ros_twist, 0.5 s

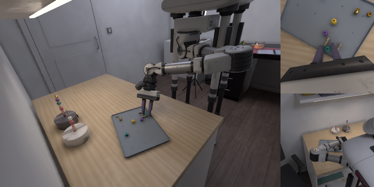R 654 2 23, 42 13 -90, 27 -96 -1, 26. Base. Camera 1066 414 458, -60 -64 -48, -69 71 -9

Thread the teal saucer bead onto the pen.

twist: {linear: {x: 0.007, y: -0.004, z: 0.041}, angular: {x: 0.00, y: 0.00, z: -0.01}}
gripper: {position: 0.000}
cmd_vel: {linear: {x: 0.000, y: 0.000}, angular: {z: 0.000}}
